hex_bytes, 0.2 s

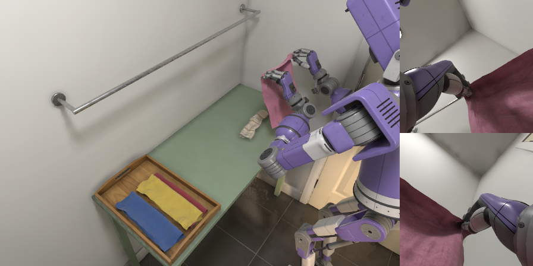R 431 617 1208, -75 4 66, -3 -100 3, 0, tips 15 42 124, 22 51 126, 4 49 126, -13 47 122. L 283 617 1037, -75 4 66, 3 100 -2, 0, tips 16 -42 126, 23 -52 126, 5 -49 127, -13 -47 122. Base. Camera 972, -1 68 74, 100 2 0

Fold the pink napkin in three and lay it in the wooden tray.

800800800800800800FEA800800800800800800800800800800800800800800800800800800FFF800800800800800800800800800800800800809801800
